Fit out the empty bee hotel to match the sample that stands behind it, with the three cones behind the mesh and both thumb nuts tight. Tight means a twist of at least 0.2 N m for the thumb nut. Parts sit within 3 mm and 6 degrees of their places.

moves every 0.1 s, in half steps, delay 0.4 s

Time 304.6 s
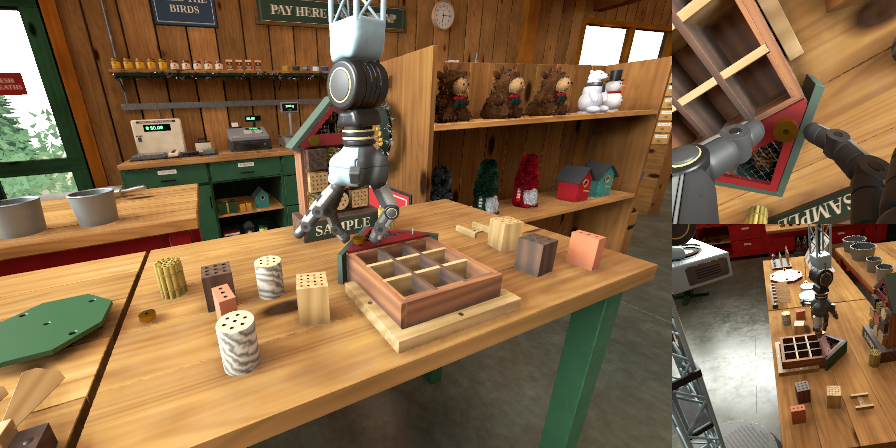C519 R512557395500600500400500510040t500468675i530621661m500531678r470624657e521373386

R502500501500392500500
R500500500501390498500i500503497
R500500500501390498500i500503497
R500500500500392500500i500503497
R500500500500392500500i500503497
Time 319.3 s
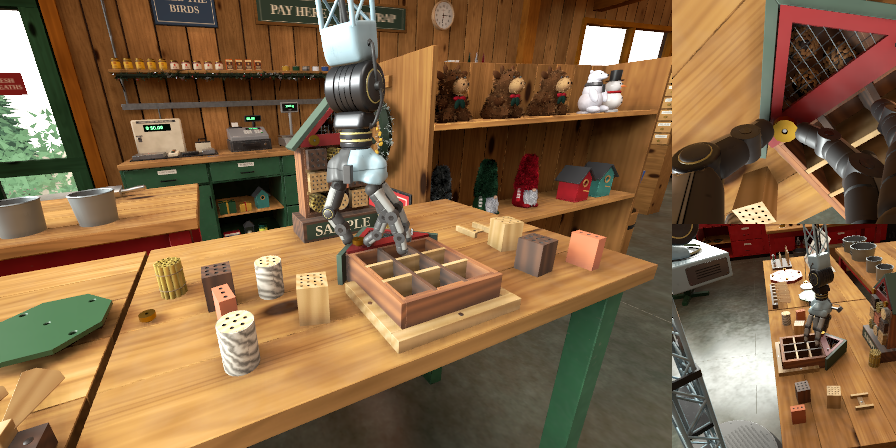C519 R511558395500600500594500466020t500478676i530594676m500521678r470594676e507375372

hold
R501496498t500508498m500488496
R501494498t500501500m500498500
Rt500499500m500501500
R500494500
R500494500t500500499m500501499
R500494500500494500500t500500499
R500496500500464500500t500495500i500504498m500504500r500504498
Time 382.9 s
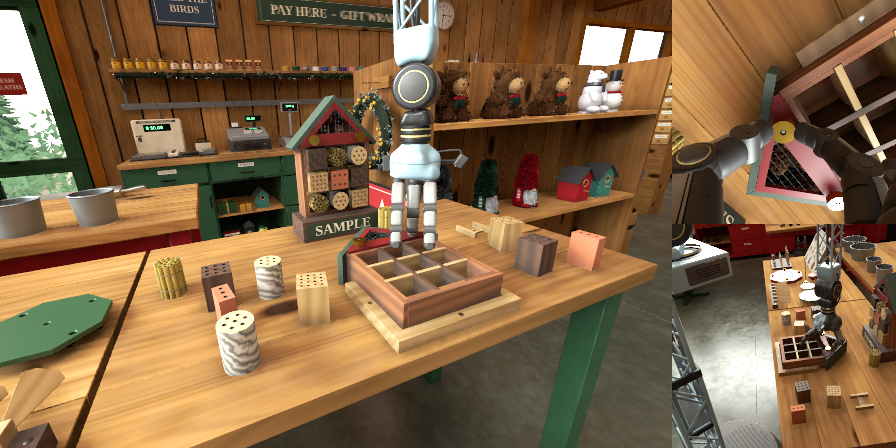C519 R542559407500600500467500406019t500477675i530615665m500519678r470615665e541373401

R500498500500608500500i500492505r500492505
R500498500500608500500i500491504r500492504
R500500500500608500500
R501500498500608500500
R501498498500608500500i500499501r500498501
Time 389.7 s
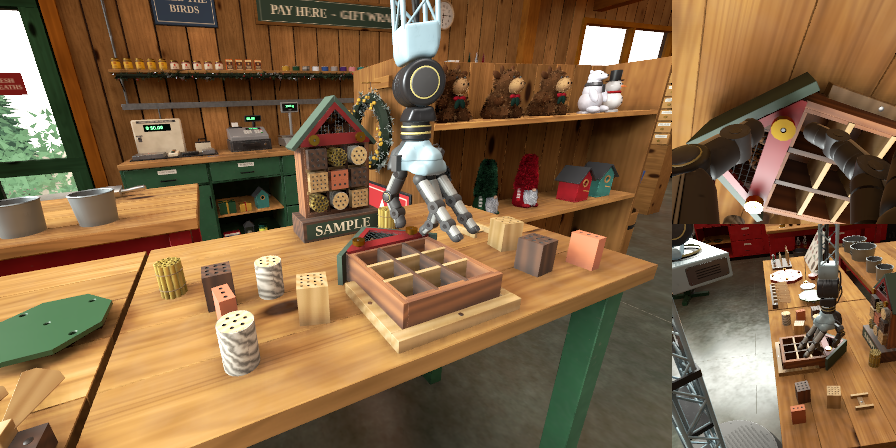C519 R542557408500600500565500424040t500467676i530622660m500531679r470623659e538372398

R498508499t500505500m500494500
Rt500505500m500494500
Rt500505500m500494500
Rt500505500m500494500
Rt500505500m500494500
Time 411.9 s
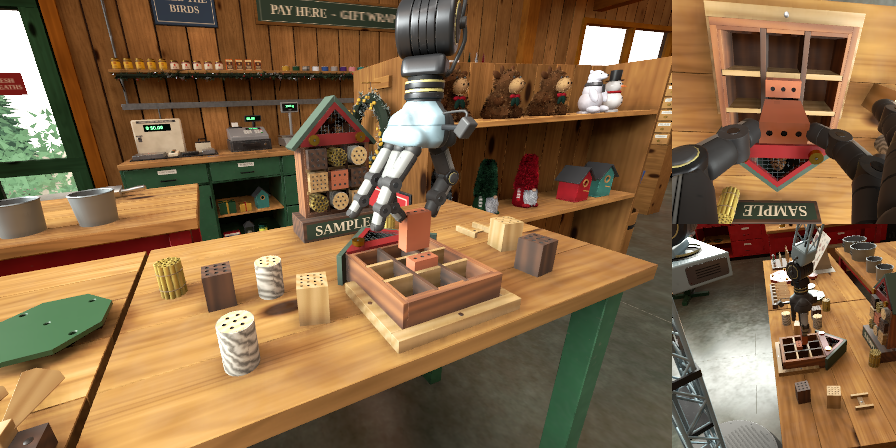C519 R536540379497600499408497461044t500465675i530595676m500532678r470608671e565361406

R503538499
R500546500
R500550500
R501544498e512552519
R501530498
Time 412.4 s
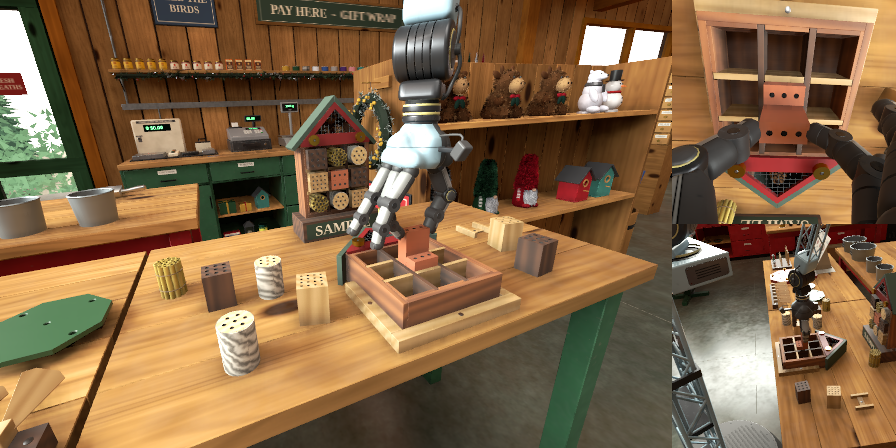C519 R536549379498600498408497461044t500465675i530595676m500532678r470608671e564370409

R501516498
hold
hold
Rt500512497m500481495
R500500500t500500501m500499500
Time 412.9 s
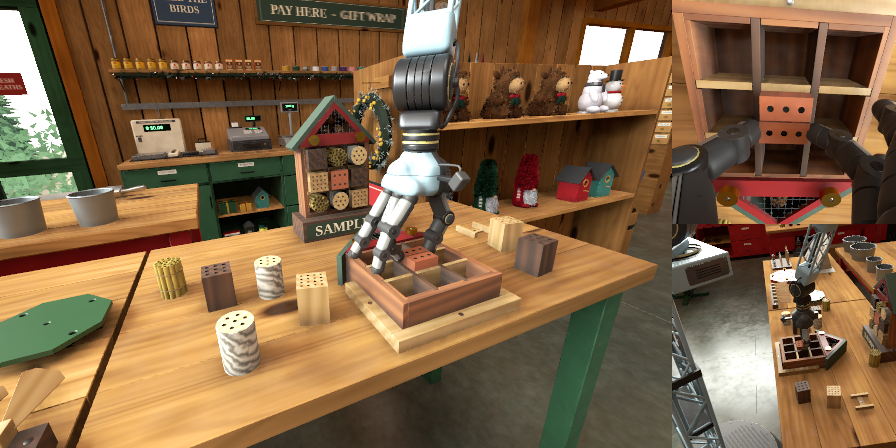C519 R536560379498600498408497461044t500465675i530595676m500532678r470608671e565382413

Rt500499500m500501500
hold
Rt500500499
R498496499t500499500m500500499
R498476499t500495500i500502499m500504500r500501499
R494452499500496500500t500490500i500515492m500509500r500508494
R473438491500480500500t500487500i500517491m500512501r500511492e452426460
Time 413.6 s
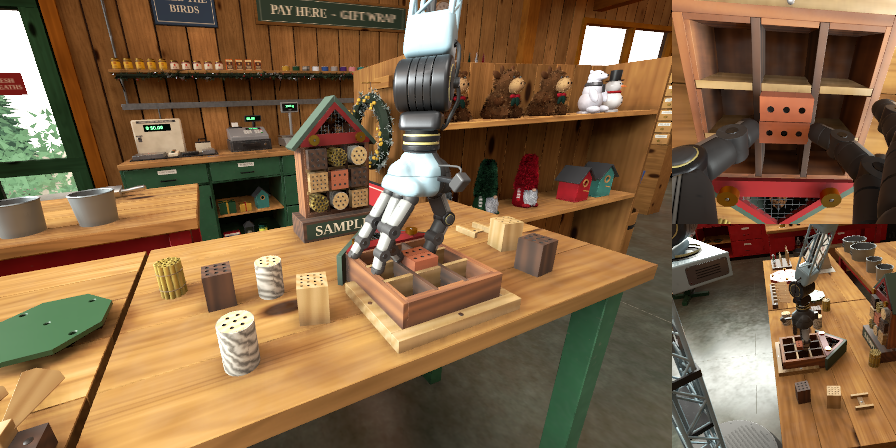C519 R536559379498600498408497461048t500464676i530595676m500535678r470608671e565383414

R449442479500460500500t500488500i500516490m500511500r500511492e414426442
R431466471500448500500t500493500i500515489m500507500r500506495e392448436
R427488471500444500500i500513490r500509492e384470433
R429504472501444498500r500507494e379486426
R430504473501444498500r500507494e381486418
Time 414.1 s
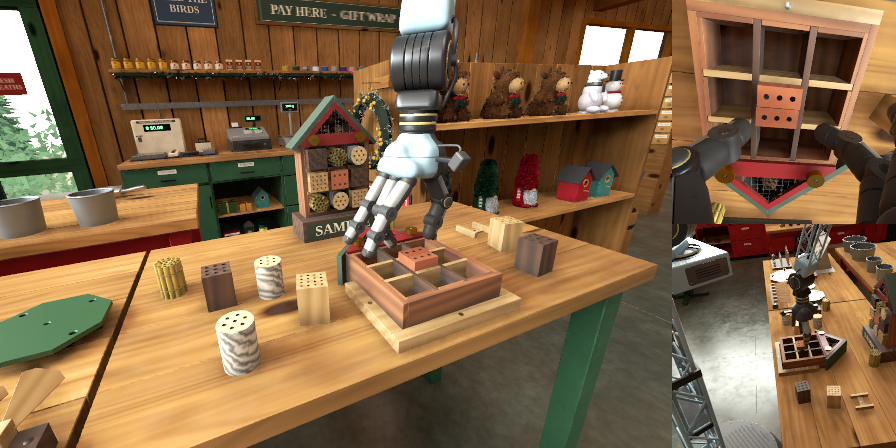C519 R534552378497600498410497456064t500455676i530607670m500542678r470611668e561374410

R429504472500446500500i500502498e385488411
R430502470500446500500e389488404
R430502473500446500500
R433502472500446500500
R430504473502444501500
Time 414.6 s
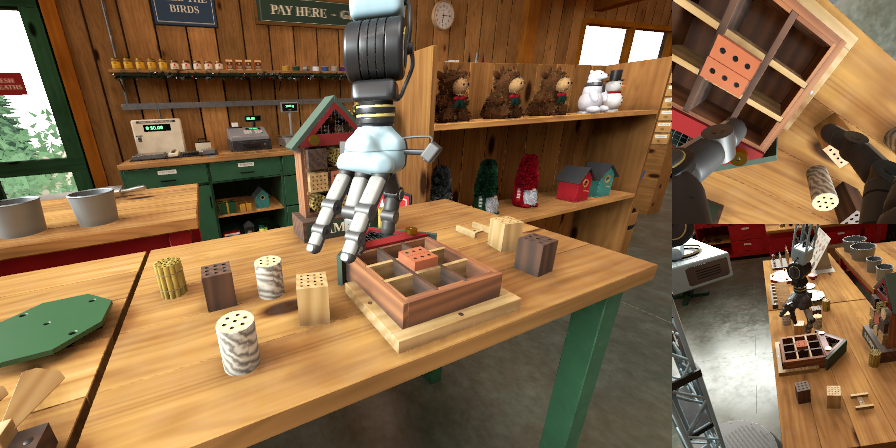C519 R515548371499600497444497417077t500449676i530624658m500549678r470624658e534366393

R427504471502442501500
R436508474500450500500
R455516482500466500500
R477518491500482500500
hold
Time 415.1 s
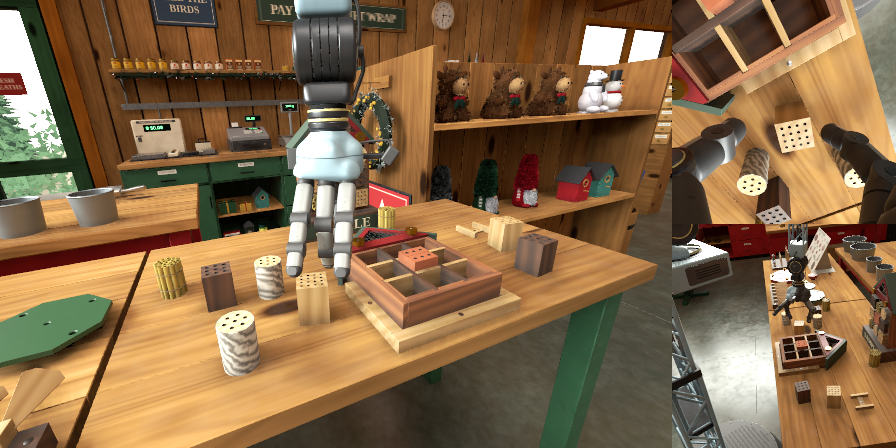C519 R497549364499600497490497401077t500449676i530625657m500549678r470625657e509364369

hold
hold
hold
R501520503503500499500t500502500m500498500
R501540503503502499500t500505500m500495500
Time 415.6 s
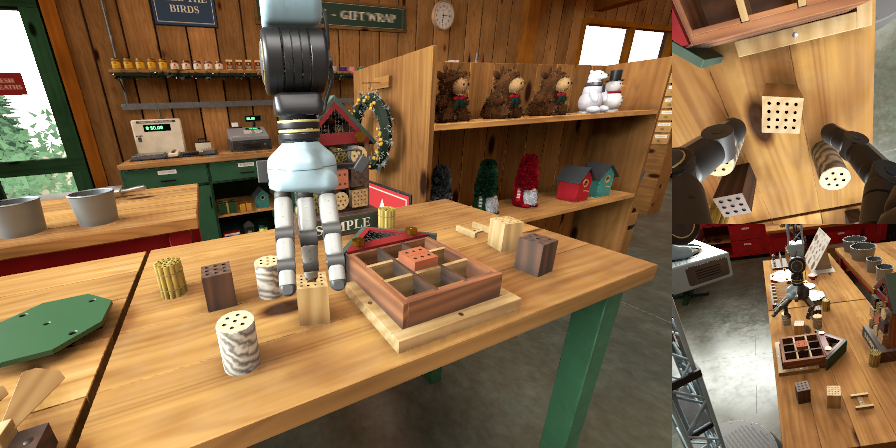C519 R489552360500600496512496401077t500449676i530625657m500549678r470625657e499367356

R502550501
R502544501t500505500m500495500
R502530501t500505500m500495500
R500516500t500505500m500495500
R498506499t500505500m500495500
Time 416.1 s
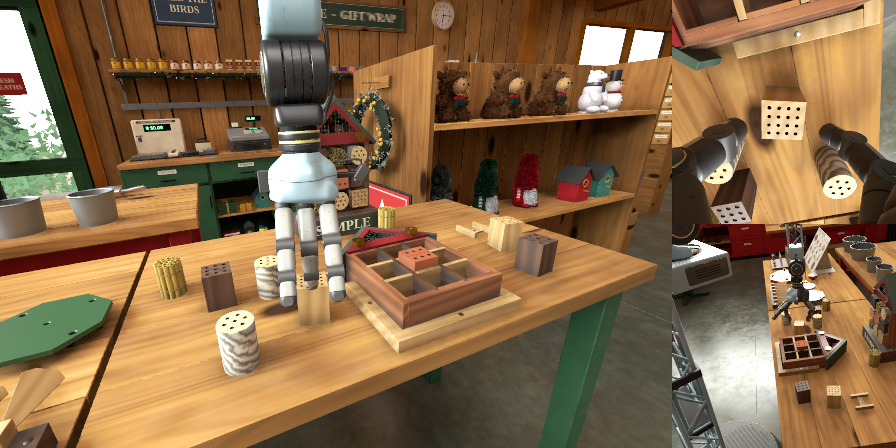C519 R489557361501600497511497401072t500451676i530625657m500546678r470625657e498371357

Rt500505500m500495500
Rt500505500m500495500
Rt500505500m500495500
Rt500505500m500495500
Rt500505500m500495500
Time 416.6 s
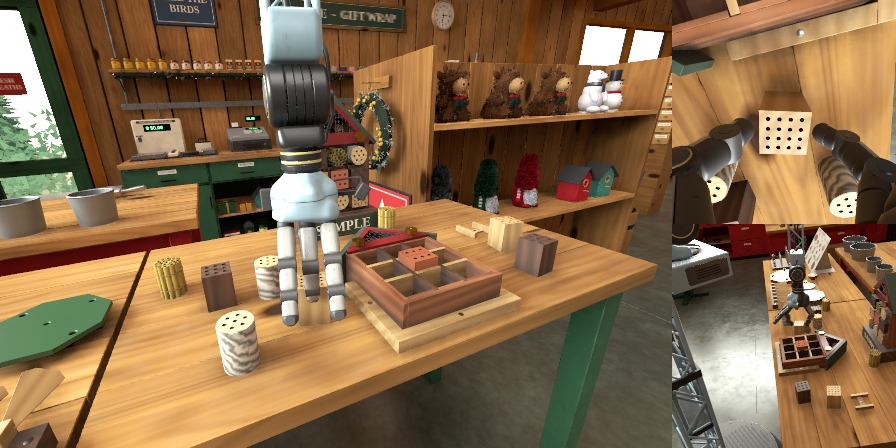C519 R489563361501600498511497401059t500457676i530625657m500539678r470625657e497377360

Rt500505500m500501500
Rt500504499i500499501m500493498r500499501
Rt500512497i500495504m500479494r500494505
R501488498t500520493i500493506m500466488r500493506
R501464498t500522493i500492506m500465487r500492506
R500432500t500524493i500492506m500465487r500492506
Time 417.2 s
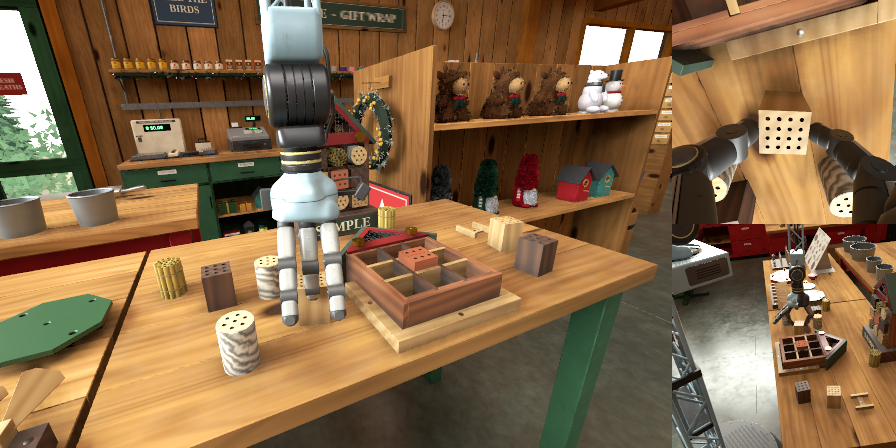C519 R489562361501600498511497401048t500464676i530625657m500535678r470625657e498377360

R500400500t500523493i500492506r500492506e519408467
R516388505500496500500i500492505r500492505
R544388512501490498500i500492505m500464487r500492505
R577416523501482498500i500492505r500492505
R605468530498476499500i500492505r500492505
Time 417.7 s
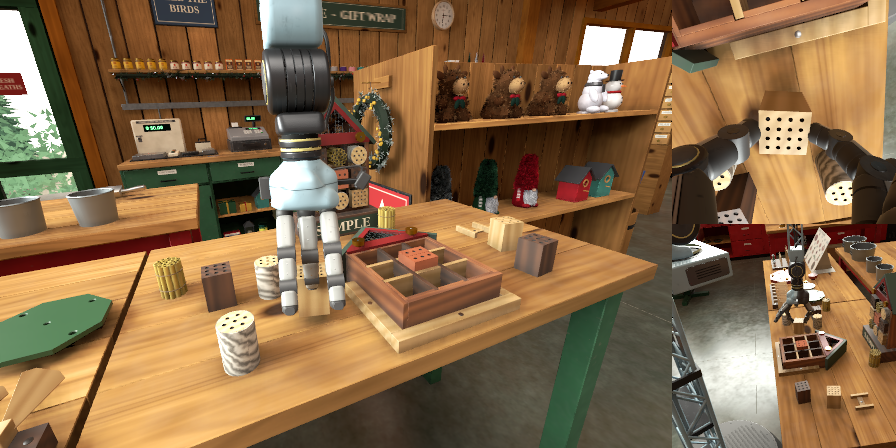C519 R489556361500600498511498401044t500465675i530616664m500533678r470615664e499371358

R619502535498472499500i500492504r500492504
R619512535498472499500i500492504e558508579
R599514526498476499500i500493503r500496502
R568524515499484497500r500496502
R541528510499492497500
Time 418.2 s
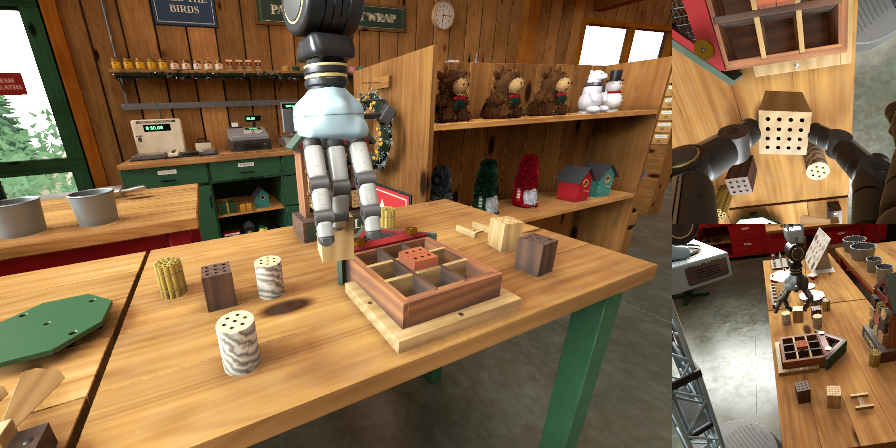C519 R502535364501600498522498402044t500465675i530604672m500532678r470603672e511350361

hold
R500504500
hold
hold
hold
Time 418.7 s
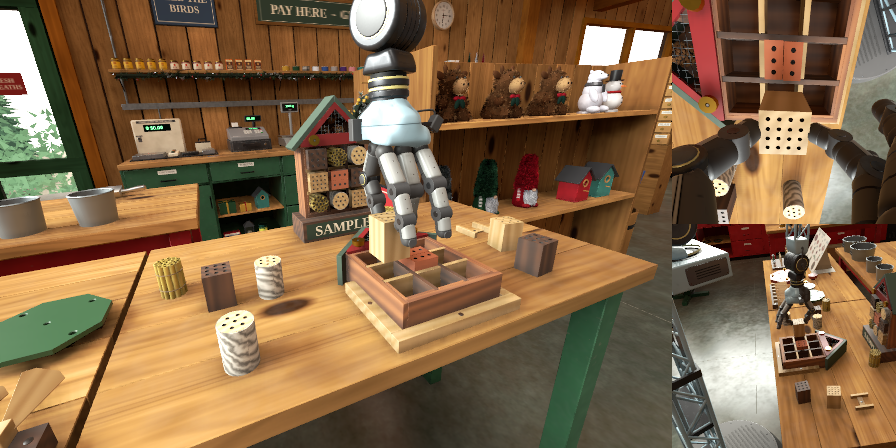C519 R523540370502600497538497408044t500465675i530595676m500532678r470595676e520355374

hold
R499516502501500503500e492518505
R500532504501498503500e486534508
R501538503499498502500e487540511
R499532502e489534510
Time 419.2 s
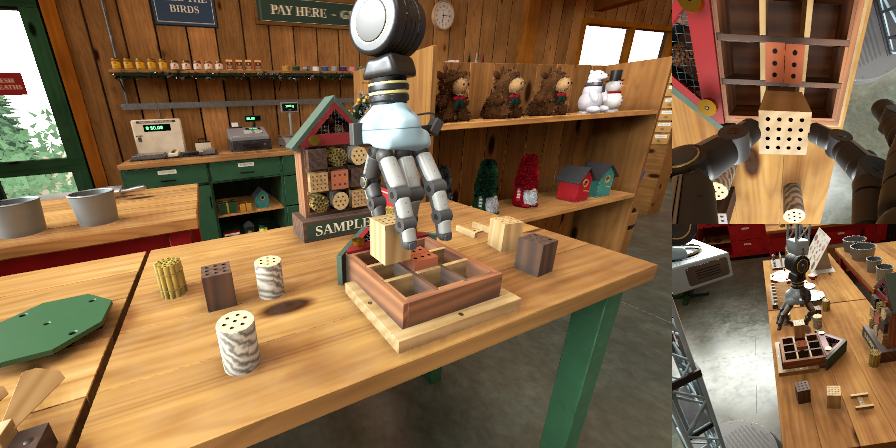C519 R523541370502600497538497408044t500465675i530594676m500532678r470595677e520355375

R500532500e489534510
R501538498
R500548500
R500550500
R500542500
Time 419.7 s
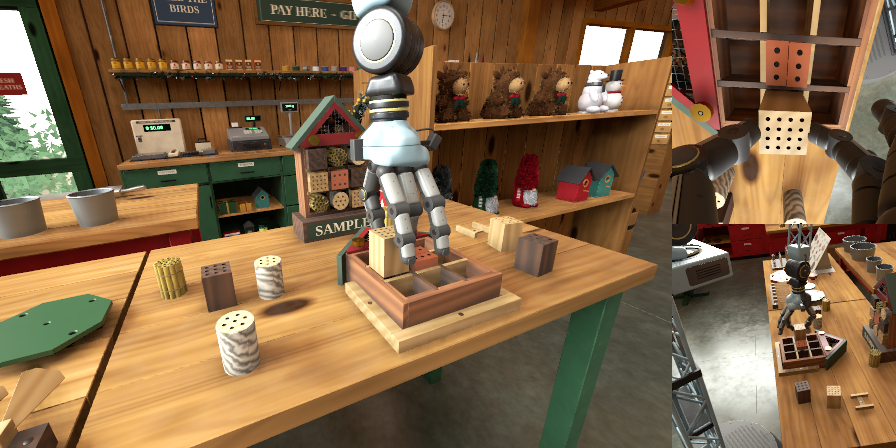C519 R523547371501600497539497408044t500465675i530594676m500532678r470595677e517362376

R500530500
R500516500
hold
R500502500
hold
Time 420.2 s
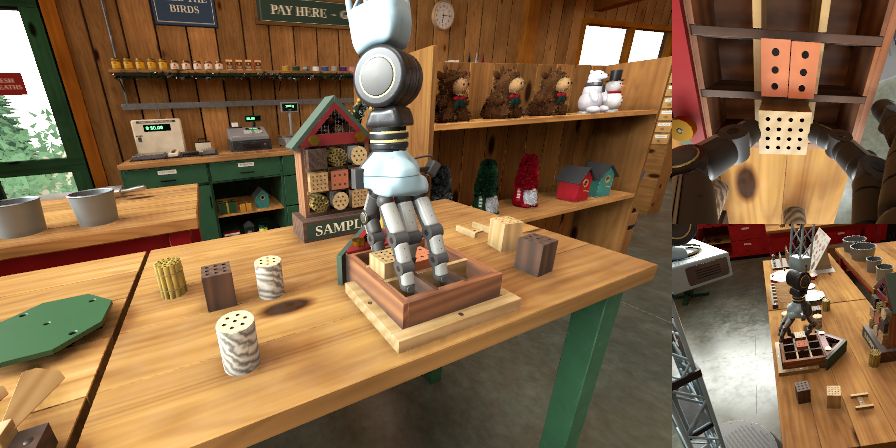C519 R523558371501600497539497408044t500465675i530594676m500533678r470595677e513374379

hold
Rt500512497m500481495
R500500500t500501500m500499500
Rt500499500m500501500
hold
Rt500499500
R500496500t500499500i500502499m500500499r500502499
R500480500t500495500i500504498m500504500r500504498
R496458500500502500500t500490500i500516491m500509500r500516491
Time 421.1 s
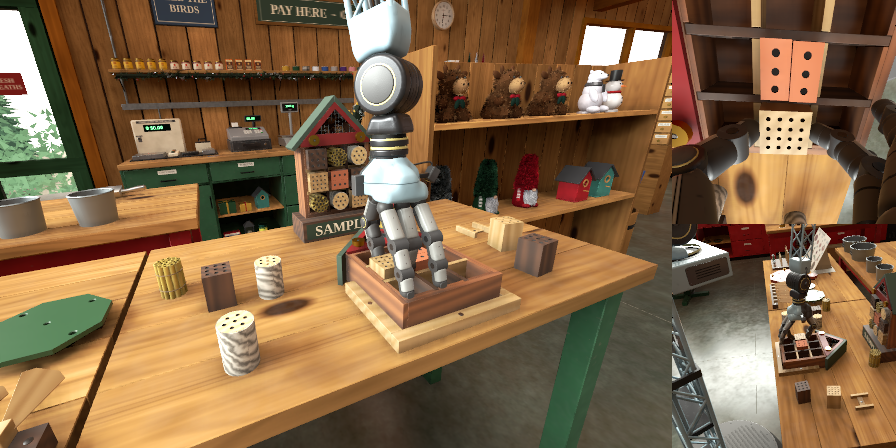C519 R523560371501600497539497408048t500464676i530594676m500535678r470595677e513375379

R478438501500514500500t500488500i500520489m500511500r500519489
R455434501500528500500t500489500i500516490m500511500r500519488
R419456503500546500500i500514490r500515489
R393484504500558500500i500510493r500510492
R379502505500566500500
R378504507500568500500i500503497r500503497
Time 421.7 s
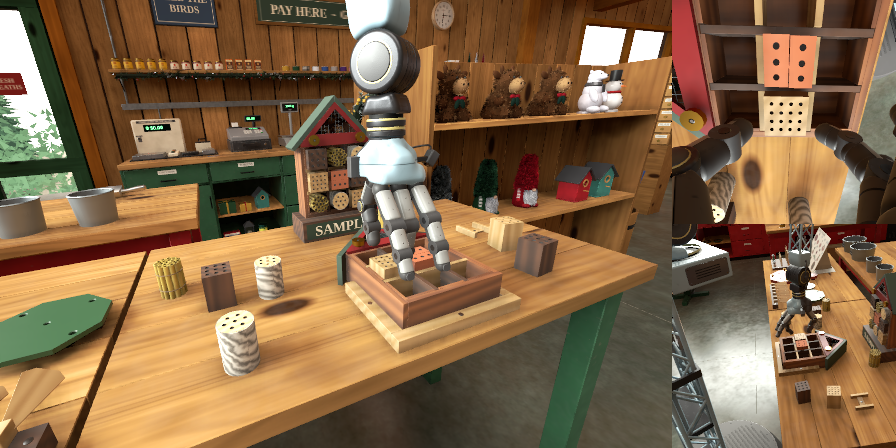C519 R520551371500600497533497406067t500454676i530612667m500544678r470611667e515368377

R379504505500570500500i500501499
R379502505500568500500e443518431
R379504505500568500500i500501499
R379504505502568501500
R380504506502568501500
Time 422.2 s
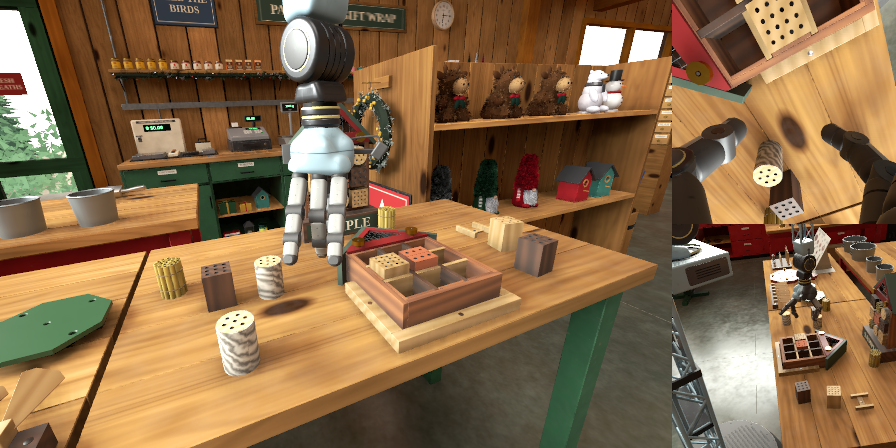C519 R493548372499600497480497402077t500449676i530623658m500549678r470624658e509363368

R380502506501566503500
R390502505499560502500
R405504504499554502500
R433510502502538501500e470540449
R461516503502522501500e481534470
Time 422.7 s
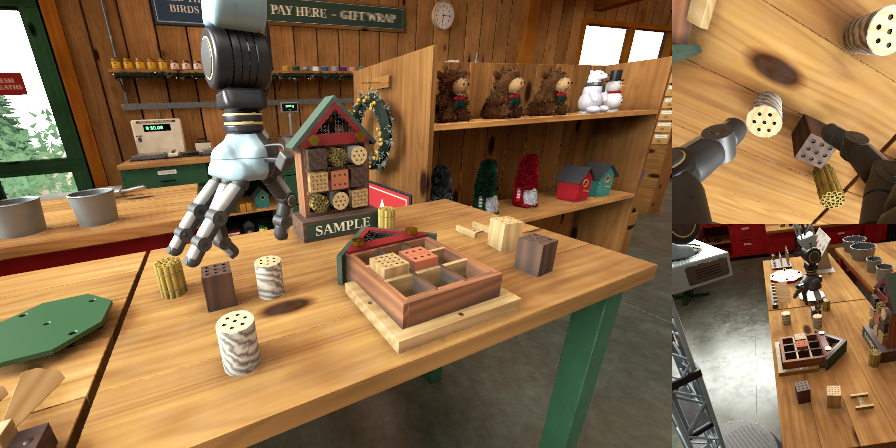C519 R463549373498600498427498431077t500449676i530624657m500549678r470624657e494370348

R485514502e492520490
Re499506502
hold
hold
hold
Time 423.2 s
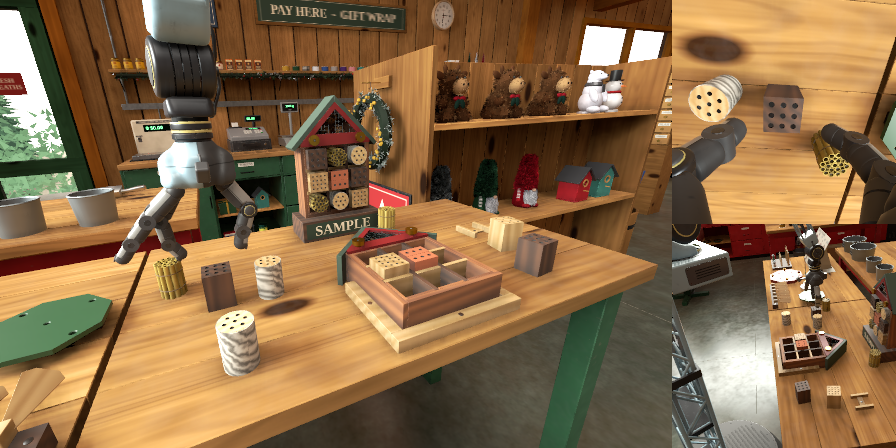C519 R444551374498600499408498461077t500449676i530624657m500549678r470625657e485380334

R504520500t500504500m500496500
R504540500t500505500m500495500
R504552500t500505500m500495500
R500546500499500502500t500505500m500495500
R503532499t500505500m500495500
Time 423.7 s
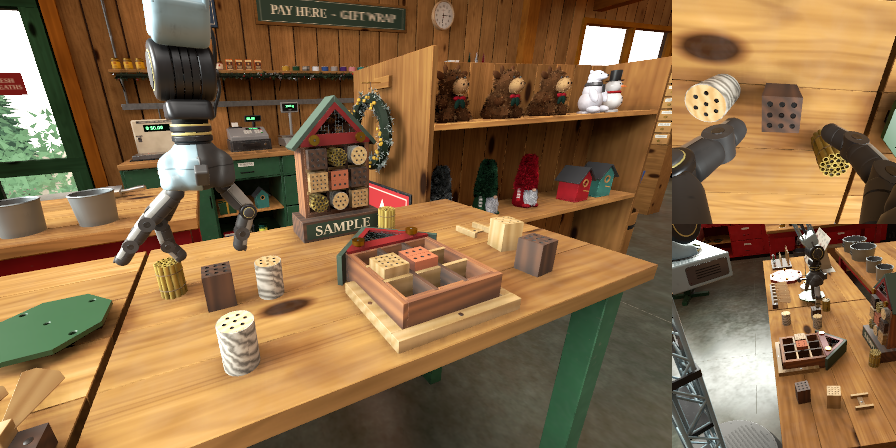C519 R444552374497600499408497461077t500449676i530624657m500549678r470625657e485381334

R503516499t500505500m500495500
R500504500t500505500m500495500
Rt500505500m500495500
Rt500505500m500495500
Rt500505500m500495500
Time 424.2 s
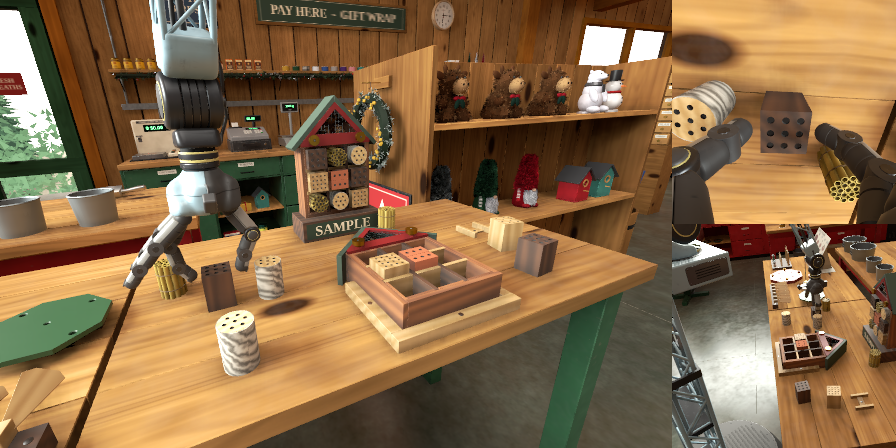C519 R445562374497600498408497461063t500456676i530624657m500542678r470625657e484389337

Rt500505500m500495500
Rt500505500m500501500
Rt500501500m500499500
Rt500508498i500497503m500485496r500497503
Rt500516495i500494505m500471491r500493506
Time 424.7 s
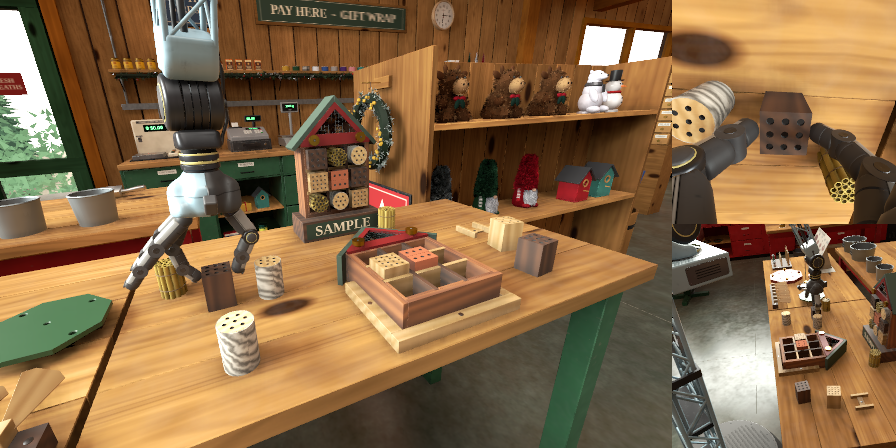C519 R445563374497600499408497461050t500462676i530624657m500535678r470625657e484390337

R500488500t500523493i500493506m500464487r500493506
R500466500i500492506m500466488r500492506e501472487
R499432502t500524492i500492506m500465487r500492506
R500404500i500492506r500492506
R513388501i500492505r500492505
R537392504t500523493i500492505r500492505
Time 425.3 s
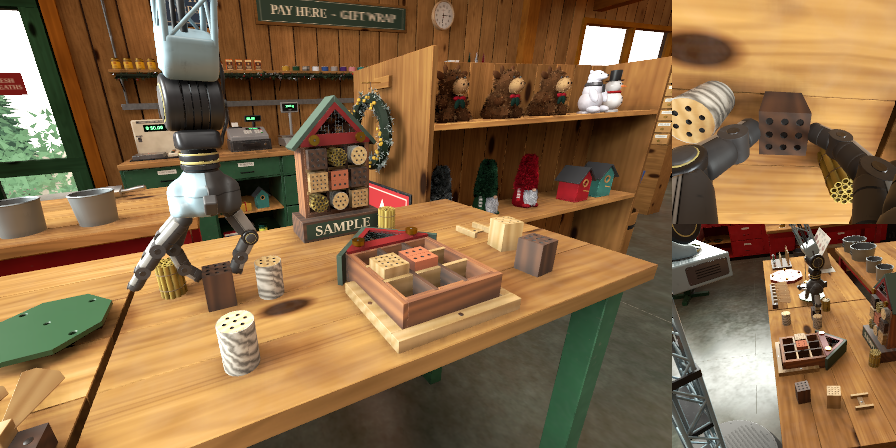C519 R445562374497600499408497461044t500465676i530619661m500533677r470619662e484389337

R571420510i500492505r500492505
R603462515i500492505r500492505e541434536
R627494517i500492504r500493504
R635504519
R633504518
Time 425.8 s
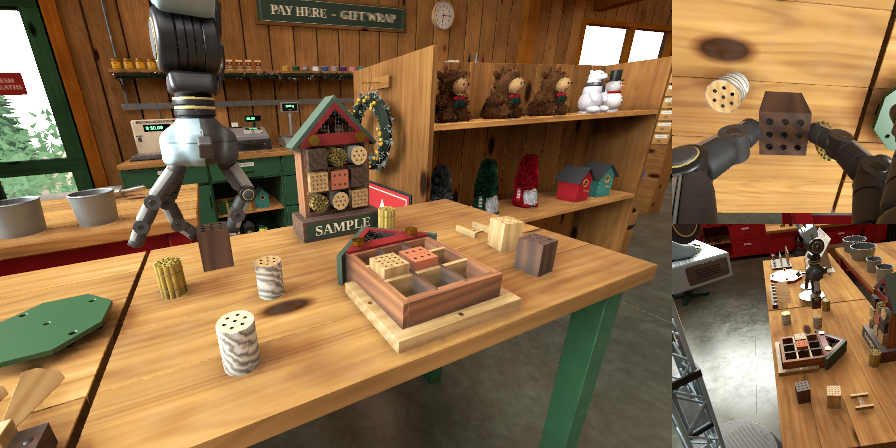C519 R448540374496600499408496461044t500465675i530607670m500532677r470607670e489369335

R635504519i500497501
R630504519
R627504517
R621504516498502499500
R615504515
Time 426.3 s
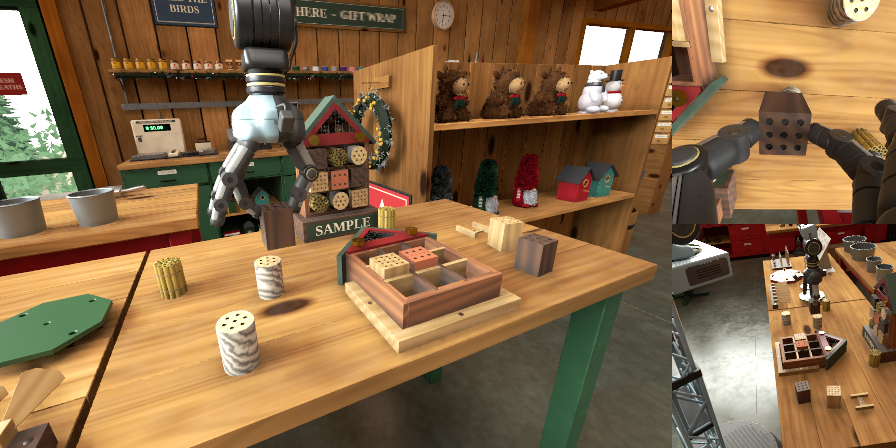C519 R477535379496600499408496461044t500465675i530597675m500532677r470599675e502356351

R599508514
R565520508
R530526504
R507518500
hold
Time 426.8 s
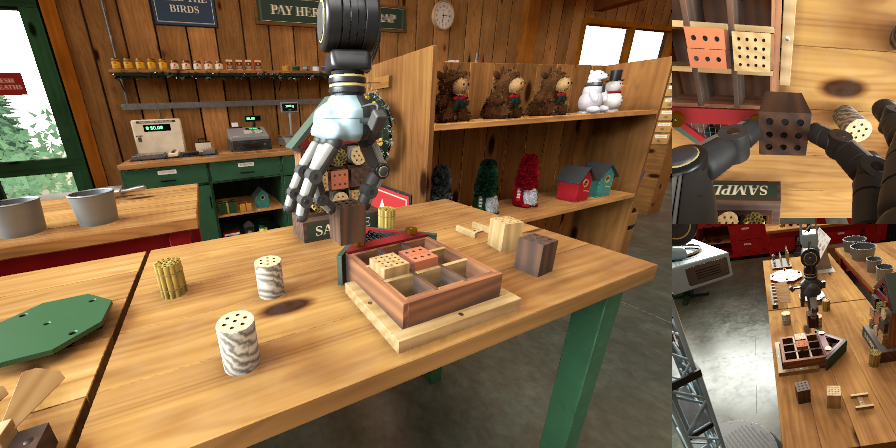C519 R508537383497600499408496461044t500465675i530595676m500532677r470598675e523352376

hold
hold
R502518501501500498500
R503534502
R502538501
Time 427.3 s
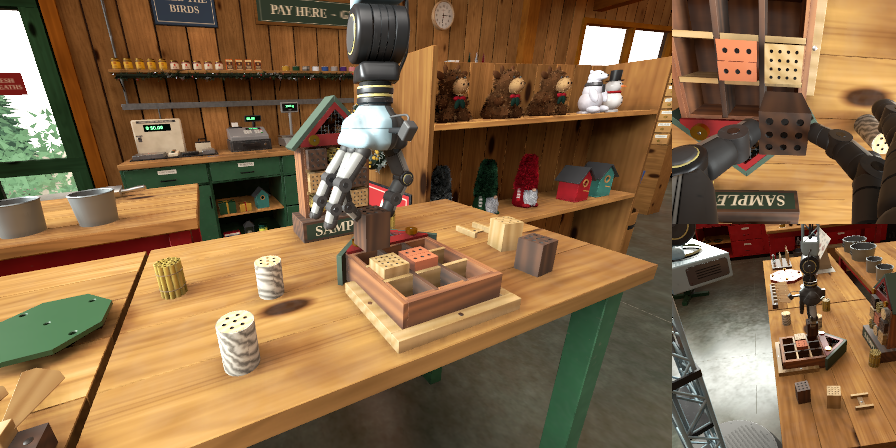C519 R517541384497600498408496461044t500465675i530595676m500532677r470598675e530356384

R501532503
R500532500e502534520
R501540498e503540523
R500546500e502548524
R502550501e500552523
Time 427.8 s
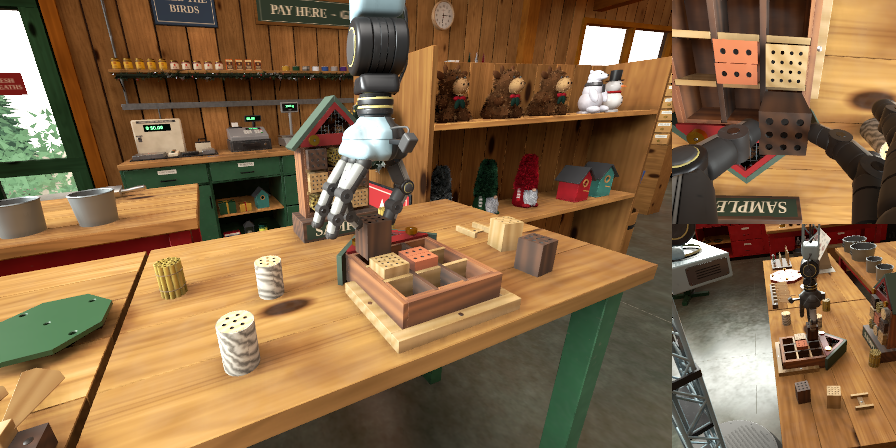C519 R518546384498600499408497461044t500465675i530595676m500532677r470598675e528361386

R500542500e500544519
R500532500e500534512
R500516500e504518509
hold
hold
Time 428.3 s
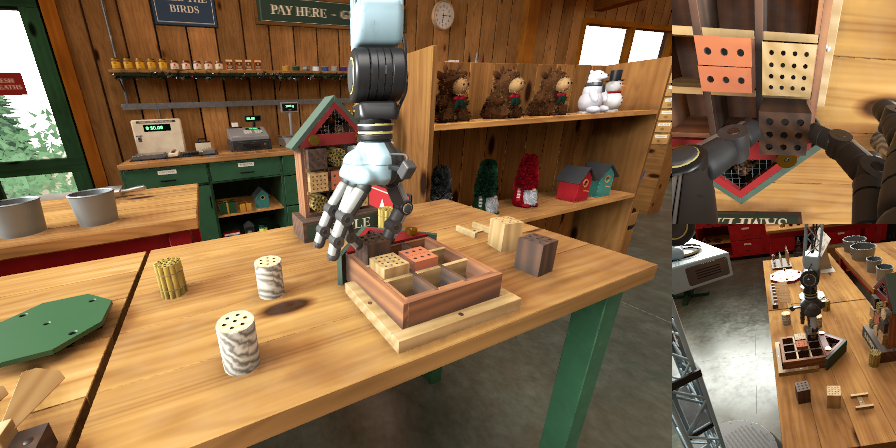C519 R518556384498600498408497461044t500465675i530595676m500532677r470598675e527371391

hold
R500502500t500517495m500473492r500499500
Rt500506499m500491498
Rt500499500m500500501r500501500
Rm500501500r500501500
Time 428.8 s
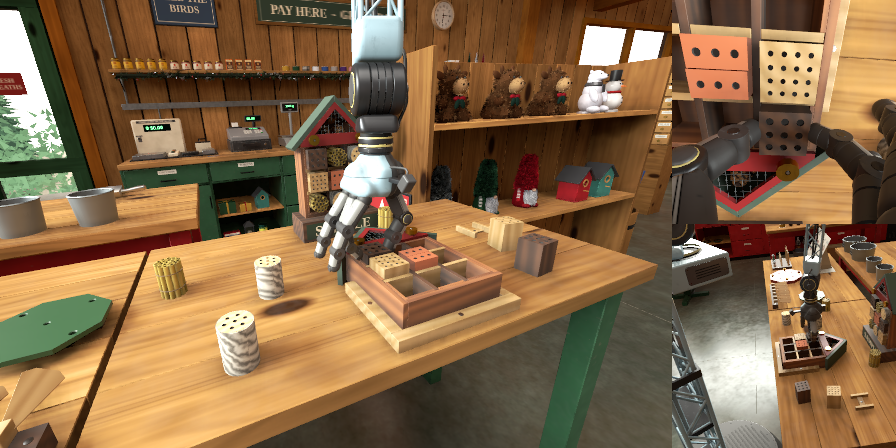C519 R518560384498600499408497461044t500466675i530595676m500533677r470598675e528375392

Rt500499500
R500496500t500499500m500500499
R500476500t500497500m500502500
R496454500t500493500i500510495m500506500r500508495
R470436499500506500500t500489500i500519489m500510500r500514491
R443436499500514500500t500488500i500520488m500512500r500520487
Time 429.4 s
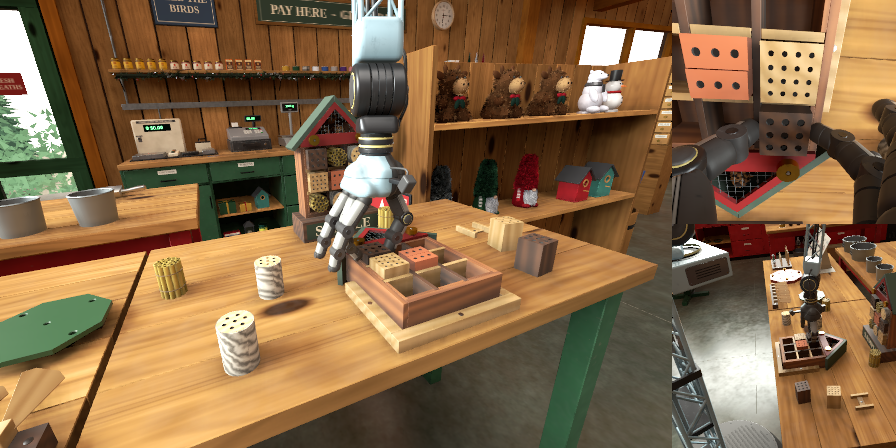C519 R518560384498600499408497461048t500464675i530595676m500535678r470599675e528376393

R412458499501522498500i500518488r500516489
R393484497501526498500i500512491r500511491
R378500498500528500500i500508494r500506495e401512397
R372502501500530500500r500505496e412520401
R369502501500532500500i500502498e416528399
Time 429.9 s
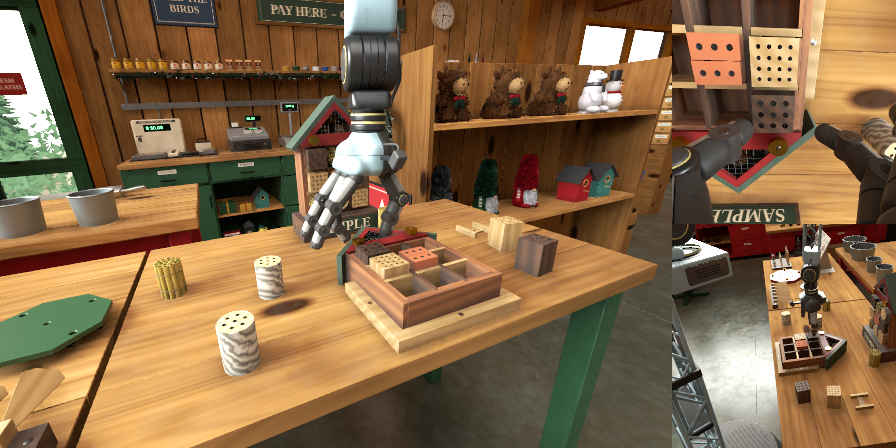C519 R512549384497600499406497465067t500454676i530611667m500544678r470612667e525364385

R367502500501532498500e419536394
R365504497500532500500e423544394
R367504498502532501500
R368504499502532501500
R368502499502532501500
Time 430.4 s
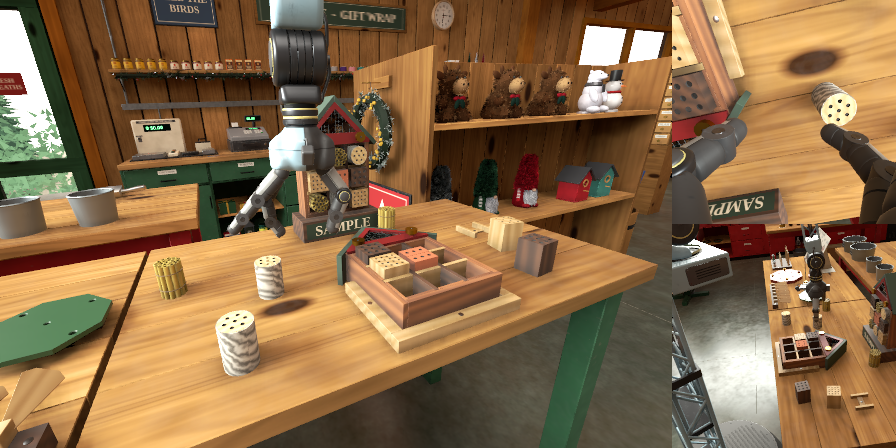C519 R483548384497600499401497490076t500450675i530624658m500549678r470624658e502366360

R367502500502532501500
R367502500501532503500
R374504500501530503500
R385504502501526503500e479580462
R414510500501520503500e486568476
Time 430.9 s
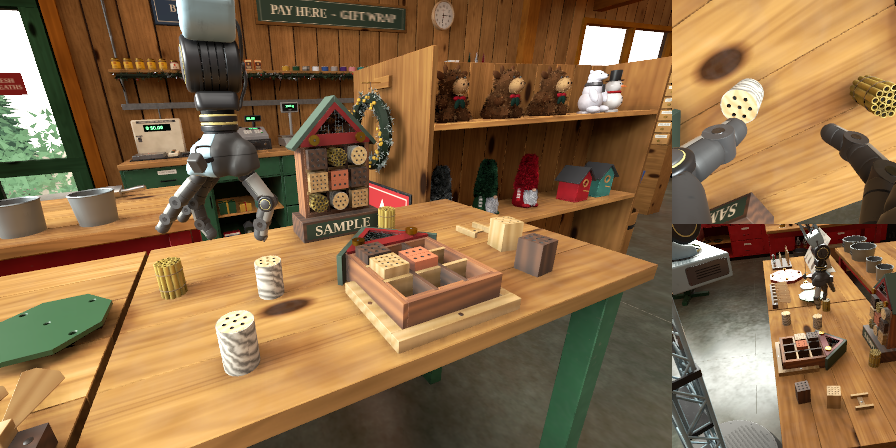C519 R449549384498600500402498519076t500450675i530624657m500549678r470625657e485380335

R446520501502512504500e493552489
R477520503501506503500e499530502
R493510503501502503500e501508505
R501502503
hold
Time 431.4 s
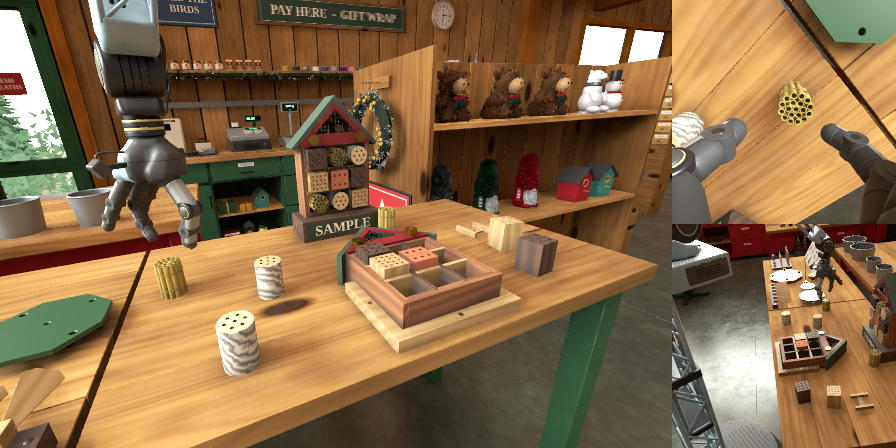C519 R419550384498600501409498542076t500450675i530624657m500549678r470625657e479400323

R502498501
hold
hold
hold
R502500501
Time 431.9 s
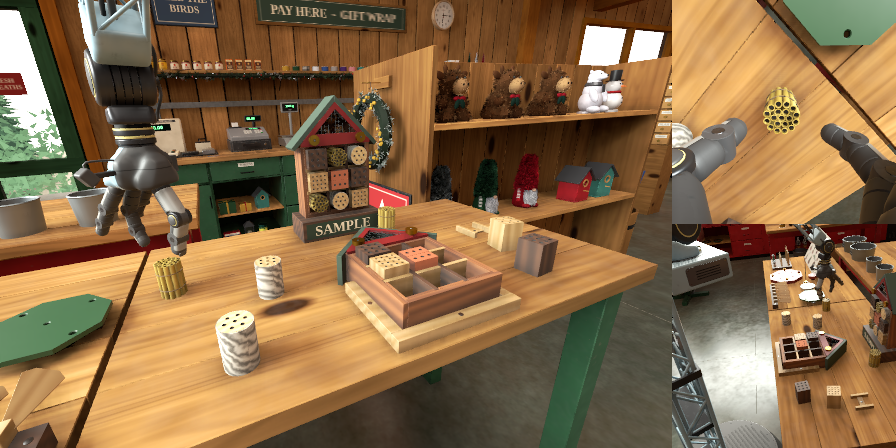C519 R416552384497600501410497544076t500450675i530624657m500549678r470625657e478403324

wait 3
R502520501t500503500m500497500
R503542502501500498500t500505500m500495500
R503554502
R499546502t500505500m500495500
R502532501t500505500m500495500
